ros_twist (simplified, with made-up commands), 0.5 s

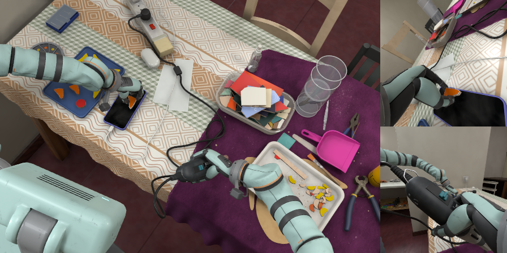R 449 -24 152, -61 48 -63, 45 87 22, 14, tips 9 14 106, 16 45 102, 4 36 93. L 549 271 44, 0 0 -100, -90 44 0, 10, tips 13 -23 105, 13 -54 106, 6 -37 57. Base. Camera 126 -202 1155, 38 23 -90, 63 -77 7

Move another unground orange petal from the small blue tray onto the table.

right_twist: {linear: {x: 0.000, y: -0.001, z: 0.000}, angular: {x: 0.00, y: 0.00, z: 0.00}}
right_gripper: {position: 0.000}
right_thumb: {thumb_x: 0.000, thumb_y: 0.000, thumb_z: 0.000}
right_index: {index_x: 0.000, index_y: 0.000, index_z: 0.000}
right_middle: {middle_x: 0.000, middle_y: 0.000, middle_z: 0.000}
left_twist: {linear: {x: 0.056, y: -0.228, z: -0.006}, angular: {x: 0.00, y: 0.00, z: -0.34}}
left_gripper: {position: 0.000}
left_thumb: {thumb_x: 0.000, thumb_y: 0.000, thumb_z: 0.000}
left_index: {index_x: 0.000, index_y: 0.000, index_z: 0.000}
left_middle: {middle_x: 0.000, middle_y: 0.000, middle_z: 0.000}
cmd_vel: {linear: {x: 0.000, y: 0.000}, angular: {z: 0.000}}
